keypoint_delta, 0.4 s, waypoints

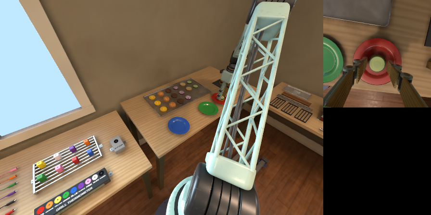R 527 718 896, 0 100 0, 82 0 57, 64. Camera 765, 0 69 72, 100 0 0

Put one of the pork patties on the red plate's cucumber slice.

R497487500501501500500501500
